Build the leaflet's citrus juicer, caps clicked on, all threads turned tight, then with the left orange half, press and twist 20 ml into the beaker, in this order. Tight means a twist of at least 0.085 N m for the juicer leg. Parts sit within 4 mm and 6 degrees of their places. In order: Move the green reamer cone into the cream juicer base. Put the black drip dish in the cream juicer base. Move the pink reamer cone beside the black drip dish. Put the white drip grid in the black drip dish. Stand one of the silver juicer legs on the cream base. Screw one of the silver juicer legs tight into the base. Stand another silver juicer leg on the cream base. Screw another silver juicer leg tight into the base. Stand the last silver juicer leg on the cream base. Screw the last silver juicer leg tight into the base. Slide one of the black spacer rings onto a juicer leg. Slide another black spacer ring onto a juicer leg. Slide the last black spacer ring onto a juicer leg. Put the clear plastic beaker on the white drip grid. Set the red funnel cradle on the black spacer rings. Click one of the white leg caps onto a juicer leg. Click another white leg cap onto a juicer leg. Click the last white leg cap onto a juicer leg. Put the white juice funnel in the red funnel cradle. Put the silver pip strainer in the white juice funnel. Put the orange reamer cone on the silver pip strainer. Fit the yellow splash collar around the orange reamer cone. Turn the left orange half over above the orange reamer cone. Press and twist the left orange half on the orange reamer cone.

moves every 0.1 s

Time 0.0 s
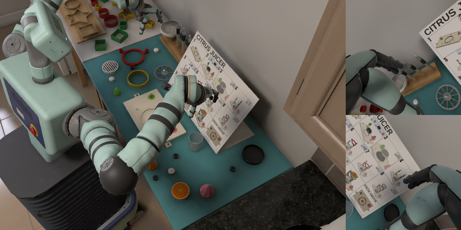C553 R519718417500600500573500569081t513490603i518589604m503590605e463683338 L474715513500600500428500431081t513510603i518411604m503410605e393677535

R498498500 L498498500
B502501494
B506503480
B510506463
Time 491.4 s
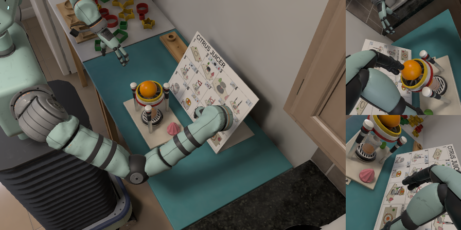C553 R519742414499600500479500598081t512492604i518586605m503586605e467731367 L441720474501600500414501552081t513508604i518414605m504413605e387618514

hold
hold
hold
hold
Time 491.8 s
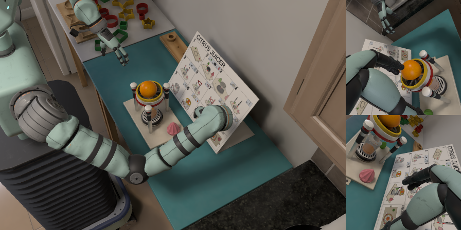C553 R519742414499600500479500598081t512492604i518586605m503586605e467731367 L441720474501600500414501552081t513508604i518414605m504413605e387618514

hold
hold
hold
hold
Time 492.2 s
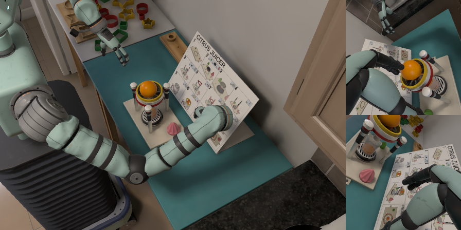C553 R519742414499600500479500598081t512492604i518586605m503586605e467731367 L441720474501600500414501552081t513508604i518414605m504413605e387618514

hold
hold
hold
hold
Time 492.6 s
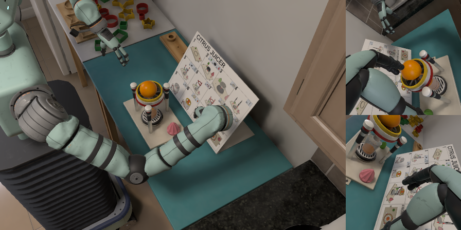C553 R519742414499600500479500598081t512492604i518586605m503586605e467731367 L441720474501600500414501552081t513508604i518414605m504413605e387618514

done
